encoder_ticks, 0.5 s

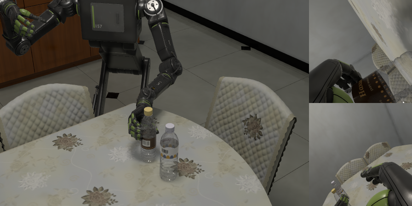R joints 57 35 -4 101 -98 78 -122, 524 -171 429, 3 94 -35, 99 1 12, 96, tips 15 -12 123, 21 106 124, 4 106 125, -13 107 122, -28 104 102. L joints 43 23 -33 64 -31 -19 -19, 759 303 117, 78 63 -7, -63 78 -1, 54, tips 15 -9 125, 21 -77 125, 5 -78 125, -12 -78 121, -28 -75 109. Torso joints 344. Camera 2057 517 1079, -84 -12 -53, -15 99 1
2701,2442,1998,3199,930,2931,664,96,15,-12,123,21,106,124,4,106,125,-13,107,122,-28,104,102,2541,2310,1671,2772,1697,1829,1835,54,15,-9,125,21,-77,125,5,-78,125,-12,-78,121,-28,-75,109,344

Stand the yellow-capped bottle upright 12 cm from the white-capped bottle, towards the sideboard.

2701,2442,1999,3200,930,2931,664,96,15,-12,123,21,106,124,4,106,125,-13,107,122,-28,104,102,2538,2313,1669,2782,1700,1823,1834,58,15,-6,125,21,-81,125,5,-81,125,-12,-81,121,-28,-78,109,344
